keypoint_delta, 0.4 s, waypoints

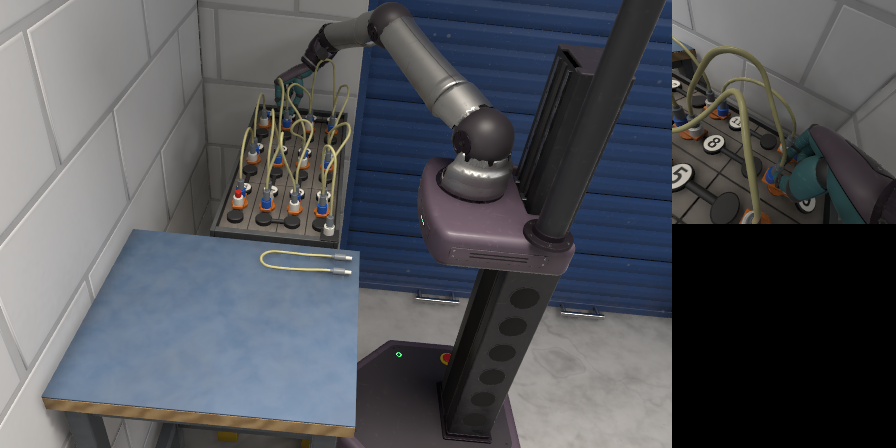R -76 729 1456, 0 96 -29, -100 -1 -4, 1, tips 15 36 124, 16 59 125, 7 45 63, -10 43 56, -22 41 50. Base. Camera 792, 5 61 79, 100 -9 0

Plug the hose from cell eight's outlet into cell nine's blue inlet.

R501510500496499499505500499t500517494i504482493m500500500r500500500l500500500 B500500500
